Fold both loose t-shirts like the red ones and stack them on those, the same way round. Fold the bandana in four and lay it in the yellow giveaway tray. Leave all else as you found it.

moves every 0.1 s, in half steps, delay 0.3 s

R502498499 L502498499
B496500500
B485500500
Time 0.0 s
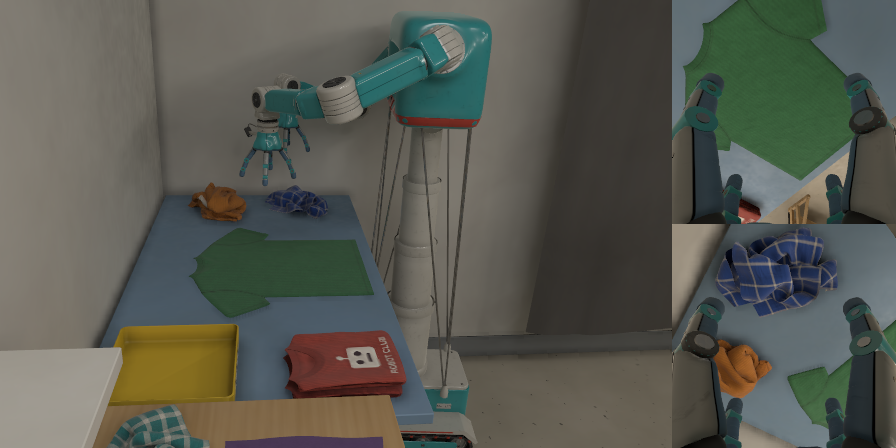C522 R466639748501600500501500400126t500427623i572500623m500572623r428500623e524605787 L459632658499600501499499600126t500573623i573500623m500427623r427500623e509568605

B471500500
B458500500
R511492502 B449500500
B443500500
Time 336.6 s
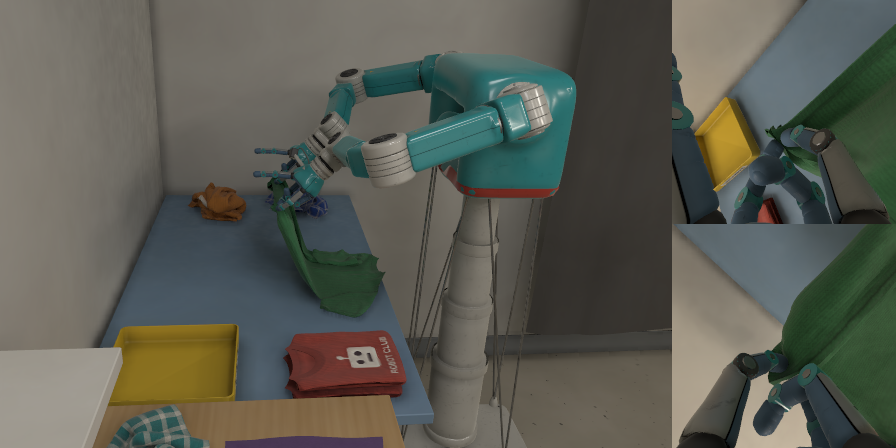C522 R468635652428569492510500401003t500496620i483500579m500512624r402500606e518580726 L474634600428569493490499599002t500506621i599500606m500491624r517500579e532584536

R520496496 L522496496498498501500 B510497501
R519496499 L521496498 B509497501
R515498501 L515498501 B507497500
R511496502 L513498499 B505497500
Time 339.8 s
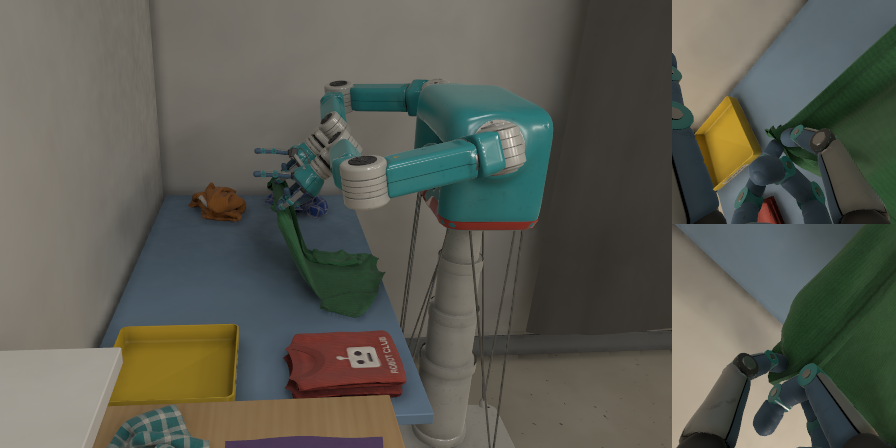C522 R468635651429569492511500401003t500496620i483500579m500512624r402500606e509590728 L474634600428569492489500599002t500506621i599500606m500491624r517500579e522595533

R503496501e498516501 Le496516500
Re498518501 Le496518500
Re498518501 Le496518500
Re498518501 Le496518500
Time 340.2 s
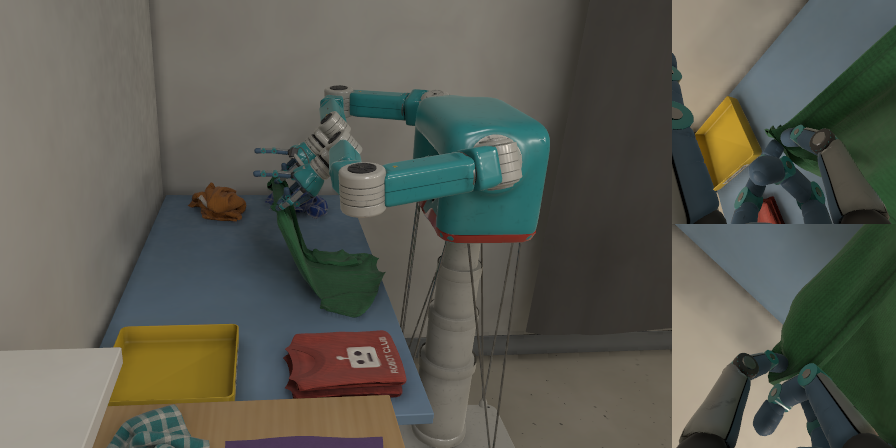C522 R468635651429569492511500401003t500496620i483500579m500512624r402500606e509593728 L474634600428569492489500599002t500506621i599500606m500491624r517500579e521598532

Re498518501 Le496520500
Re498520501 Le494522502
Re498520501 Le494522502
Re497522499 Le494522502
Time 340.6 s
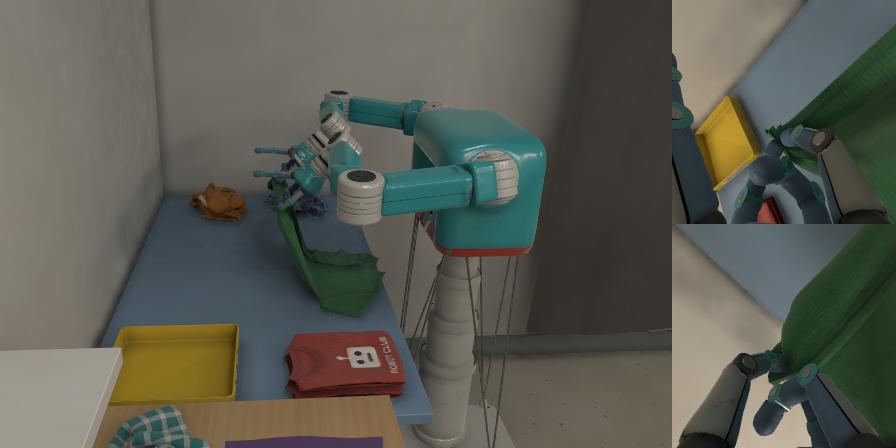C522 R468635652429570492511500401003t500496620i483500579m500512624r402500606e509597728 L474634600428569492489500599002t500506621i599500606m500491624r517500579e520602533

Re497520499 Le494520502
R503498501e497518499 Le496516501
Re497516499 L502498499e496514501
Re499514498 Le498512501
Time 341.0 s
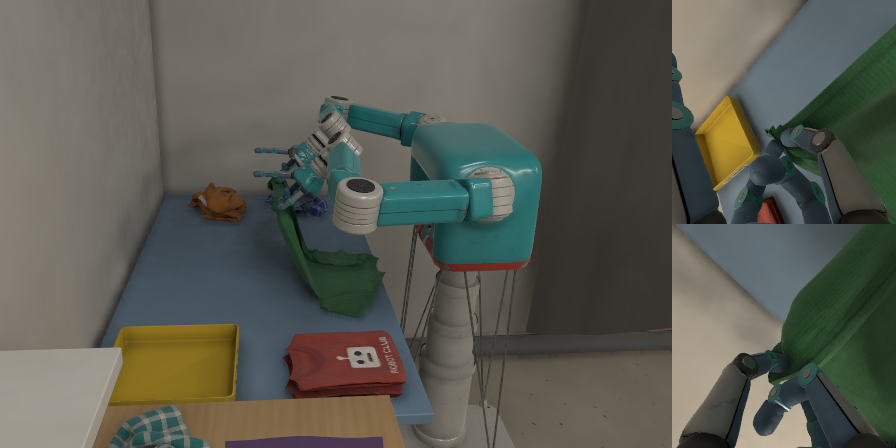C522 R468635652429570492511500401003t500496620i483500579m500512624r402500606e508602728 L474634600428569492489500599002t500506621i599500606m500491624r517500579e519608533

Re499514498 Le498516501
R500498500e500510500 L500496500e499510503
Re500508500 Le499510503
hold
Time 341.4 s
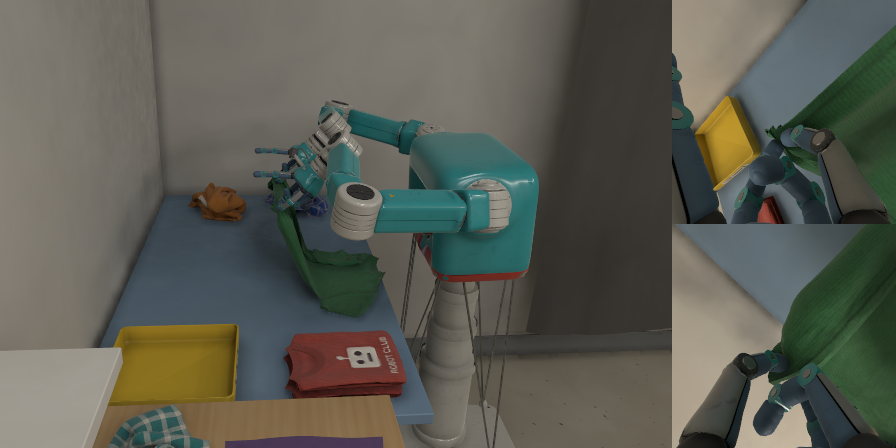C522 R468635652429569492511500401003t500496620i483500579m500512624r402500606e508605728 L474634600428569492489500599002t500506621i599500606m500491624r517500579e518610533

Re500506500 L503498501e500506500
R503500501
hold
hold
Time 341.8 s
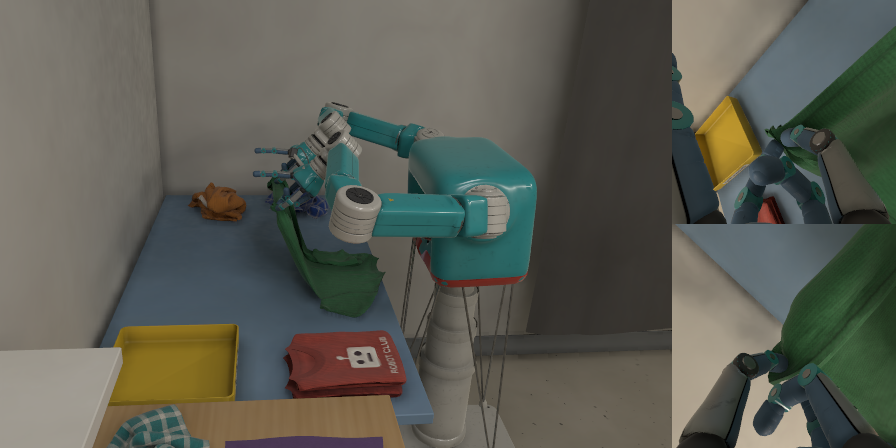C522 R468635651429569492511500401003t500496620i483500579m500512624r402500606e508606728 L474634600428569492489500599002t500506621i599500606m500491624r517500579e518612534

hold
L502500499
hold
hold
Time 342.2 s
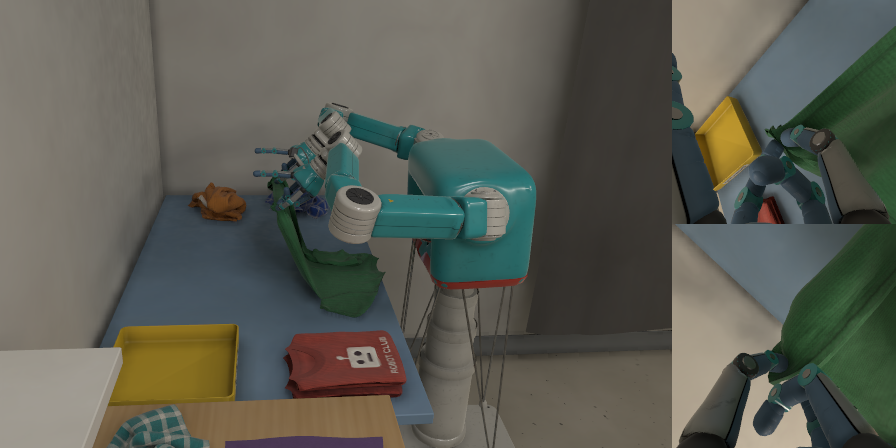C522 R468635652429569492511500401003t500496620i483500579m500512624r402500606e507607728 L474634600428569492489500599002t500506621i599500606m500491624r517500579e518612534

hold
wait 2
R489510500501500497500 L489510498500500496500e502494495
R474524499502500493500 L475524497501498491500e502490495
R463536497502498489500 L466536494502498489500e501500497
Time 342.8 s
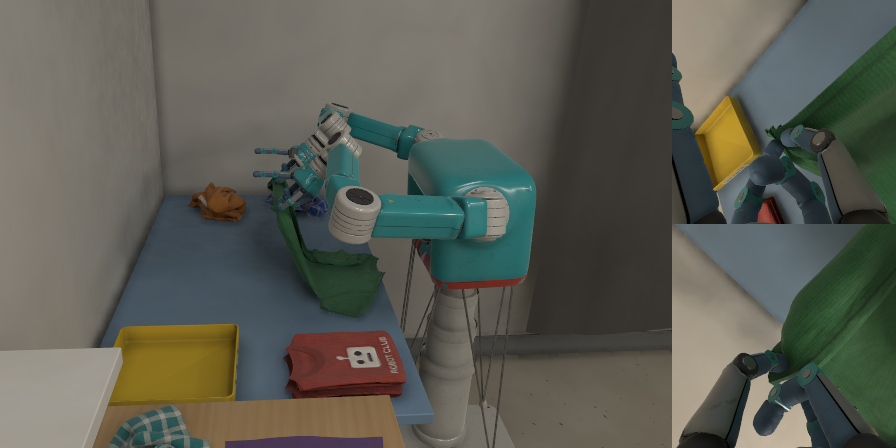C522 R468635652429569492511500401003t500496620i483500579m500512624r402500606e507607728 L474634600428569492489500599002t500506621i599500606m500491624r517500579e518613534

R458544497502498489500 L458544493502500489500e498518501
R455548494502500489500 L454550492501500487500e496530501
R451554495501500487500 L452558493501500487500
R445562496501500487500 L448564492501498487500
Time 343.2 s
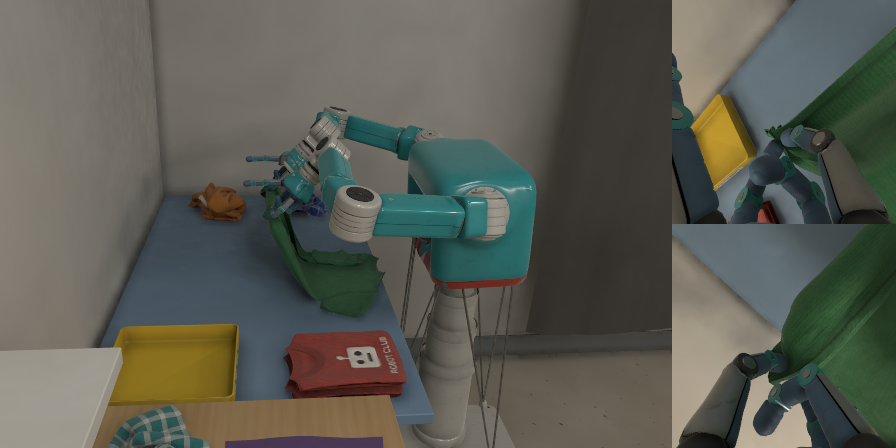C522 R460643651434575492512500401003t500496620i483500579m500512624r402500606e506611726 L467641599434574492489500599002t500506621i599500606m500491624r517500579e518613534

R443564496502500489500 L443566492501498487500
R445568496502500489500 L444570494502500489500
R443572496502500489500 L446572493502502489500
R443574496501500491500 L446574493501500491500
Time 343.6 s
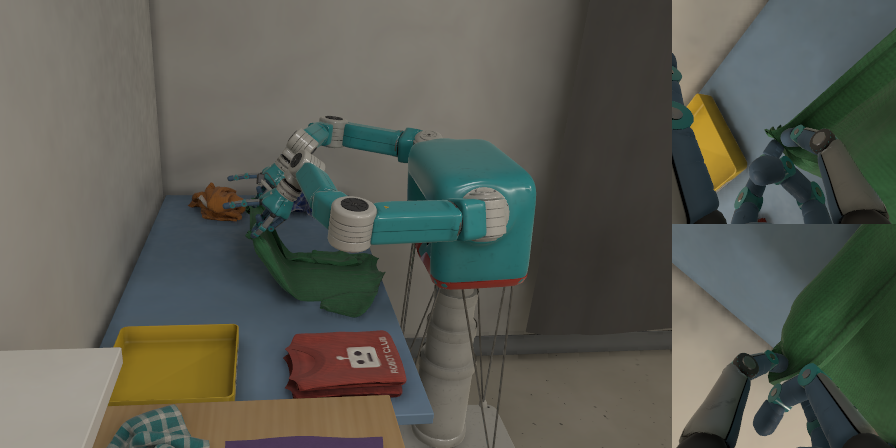C522 R449656650442581493512500401003t500496620i483500579m500512624r402500606e504618722 L455656597442581492488500599002t500506621i599500606m500491624r517500579e516620537

R447572495501500491500 L448574494501500491500
R451570495502500493500 L453570495501500491500
R457566495502500493500 L459568494502500493500
R464560497502500493500 L464562497502500493500
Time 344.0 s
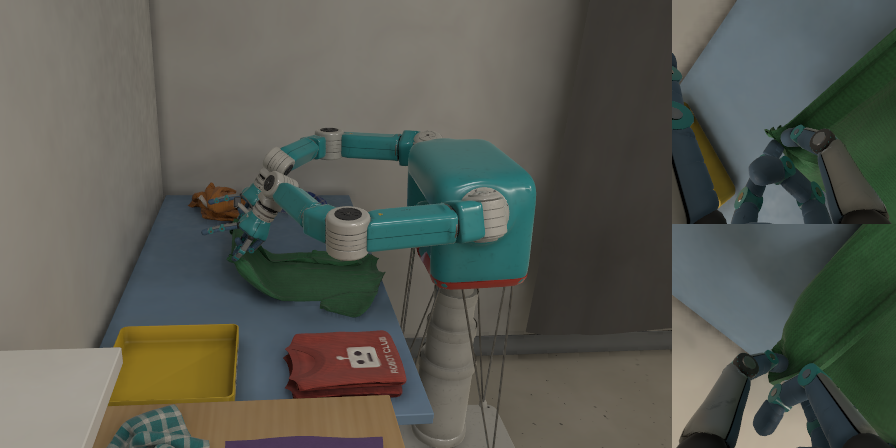C522 R437673649449586494512500401003t500496620i483500579m500512624r402500606e502626714 L443672596449585494488500599002t500506621i599500606m500491624r517500579e515628543

R470554499500500496500 L471556496
R475546501500500496500 L478548498500500496500
R481538501 L484538498
R491518499 L491520499499500498500
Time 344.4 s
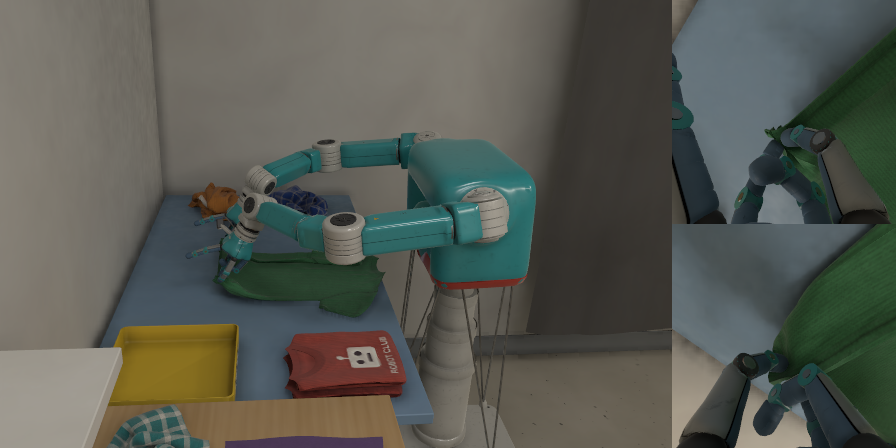C522 R429685648453588494512500401003t500496620i483500579m500512624r402500606e502632707 L435684596453588494488500599002t500506621i599500606m500491624r517500579e514632549

R500504500500500500500
hold
hold
hold
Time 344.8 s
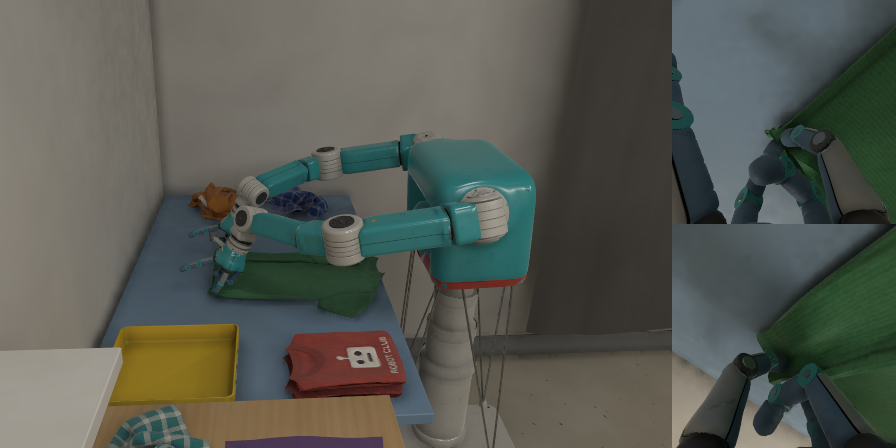C522 R426692648455589494512500401003t500496620i483500579m500512624r402500606e502636701 L432692596455589494488500599002t500506621i599500606m500491624r517500579e514636556

Lt500506500m500493500
Lt500512502
Lt500512502m500493500
Lt500512501m500493500
Lt500512500m500493499
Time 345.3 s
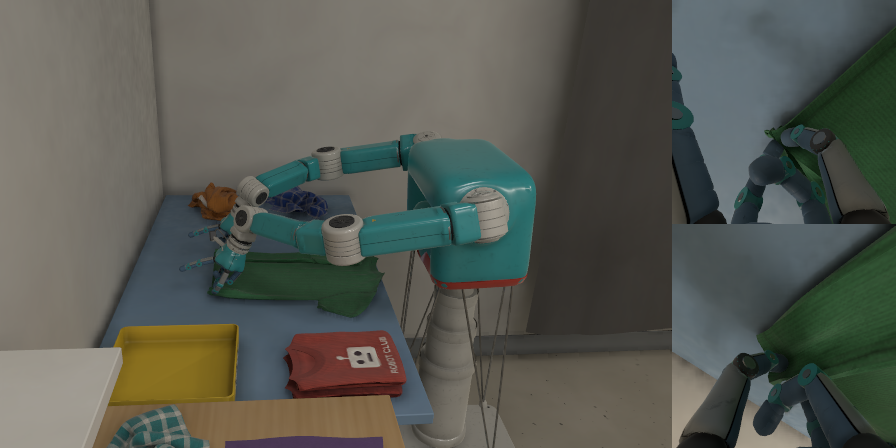C522 R426692648455589494512500401002t500496620i483500579m500512624r402500606e502636701 L432692595455589494488500599006t500508621i599500606m500489623r517500579e514636556

Lt500510499m500493499
Lt500504498m500491500
Lt500499498m500490501
Lt500500499m500493501
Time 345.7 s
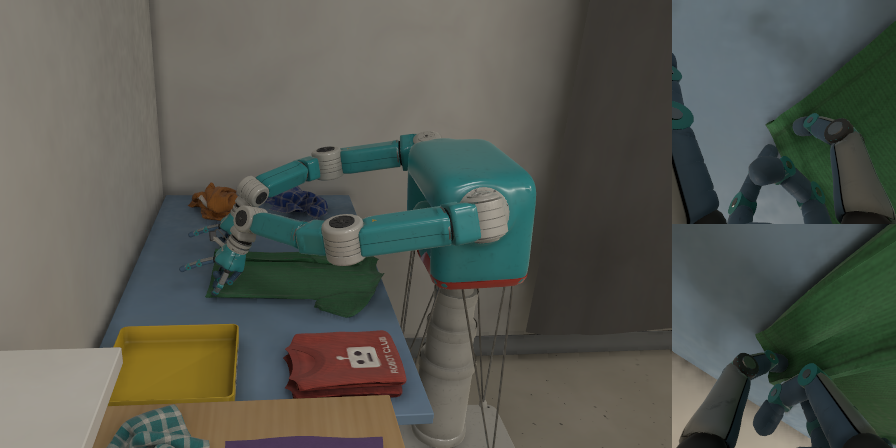C522 R426692648455589494512500401002t500496620i483500579m500512624r402500606e502636701 L432692595455589494488500599027t500522623i599500606m500482623r517500579e514636556

Lt500504502
hold
hold
Rt500488502m500507500
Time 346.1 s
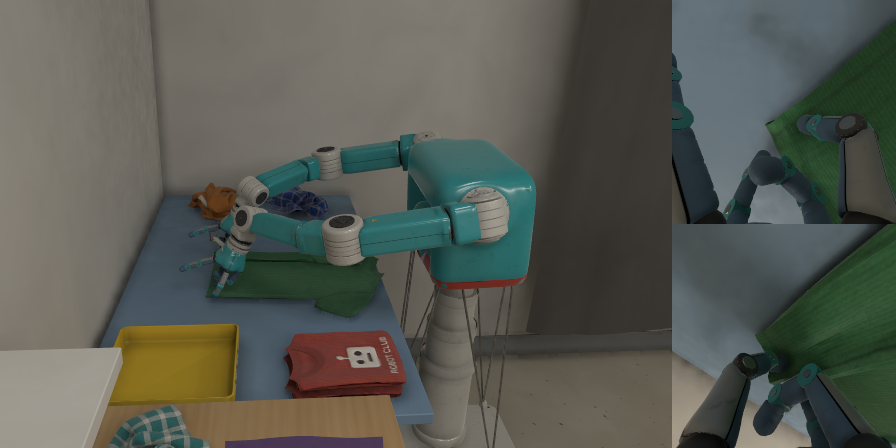C522 R426692648455589494512500401002t500496620i483500579m500512624r402500606e502636701 L432692595455589494488500599041t500526621i599500606m500471623r517500579e514636556

hold
Rt500488501m500507499
Rt500488500m500507499
Rt500490500m500508500
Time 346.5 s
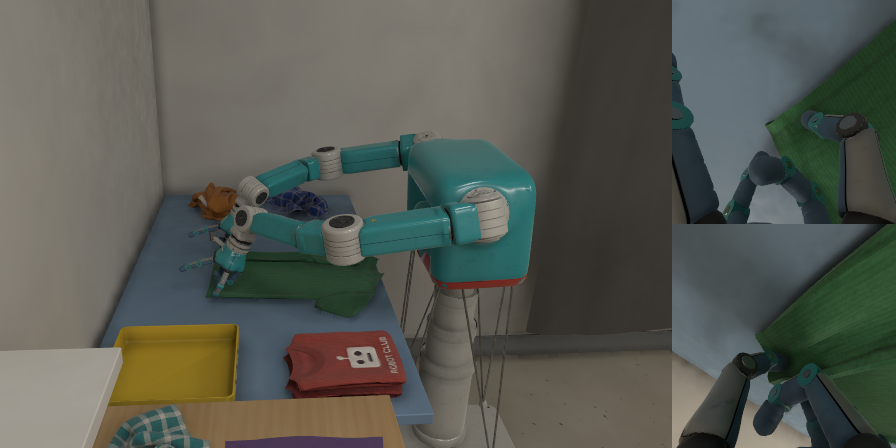C522 R426692648455589494512500401009t500490621i483500579m500513623r402500606e502636701 L432692595455589494488500599046t500530623i599500606m500471623r517500579e514636556

Rt500495499m500509501
Rt500499498m500508501
hold
Rt500498501
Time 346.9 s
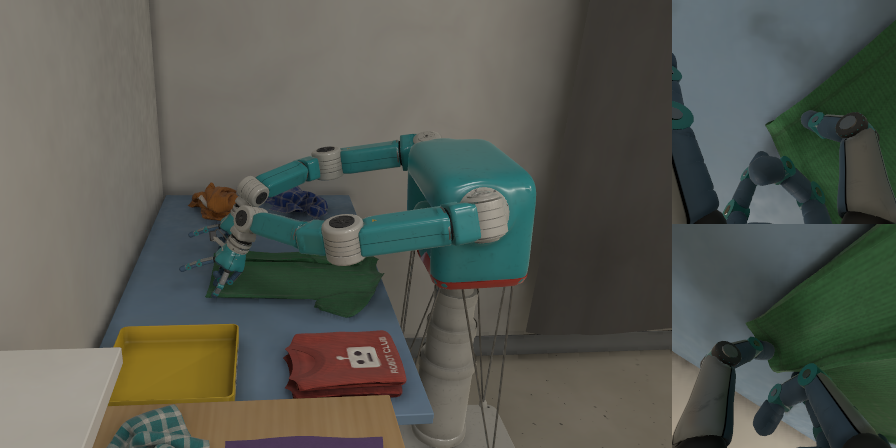C522 R426692648455589494512500401032t500476622i483500579m500522623r402500606e502636701 L432692595455589494488500599046t500530623i599500606m500471623r517500579e514636556

Rt500495503
hold
hold
R502488499 L502488499
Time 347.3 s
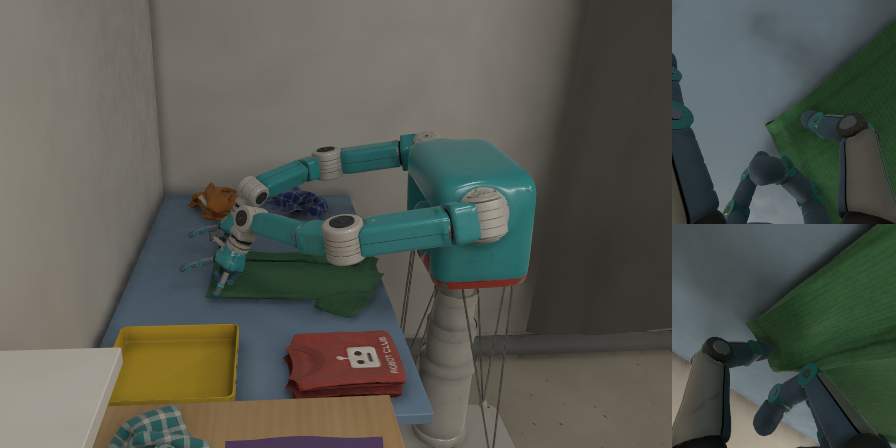C522 R426692648455589494512500401038t500476621i483500579m500528624r402500606e502636701 L432692595455589494488500599046t500530623i599500606m500471623r517500579e514636556

R503480501 L502478499
R503474501 L504470499502502499500
R505472502 L506468500501502497500
R504470500e498480505 L506468500
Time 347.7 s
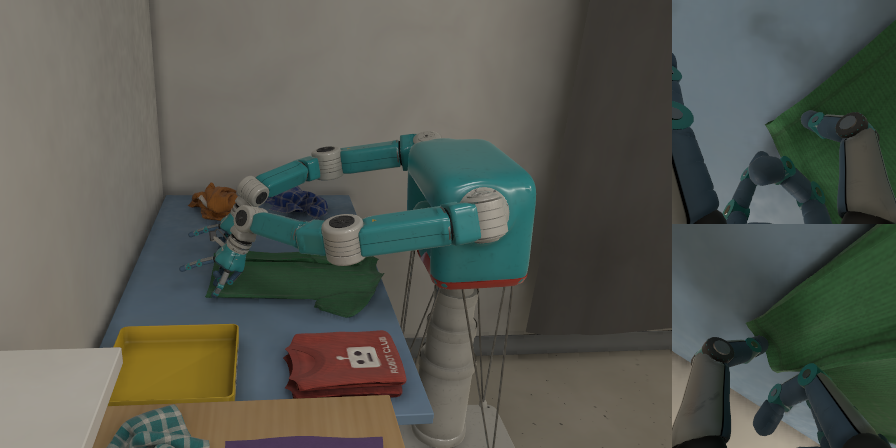C522 R426691648455589494512500401043t500472623i483500579m500528624r402500606e502635701 L432690595455589494488500599046t500530623i599500606m500471623r517500579e514635555

R504470500501500502500 L507468497501500497500
R505470502 L511470496501500497500
R507474502 L515474494500500496500
R506478500 L521476494500500494500
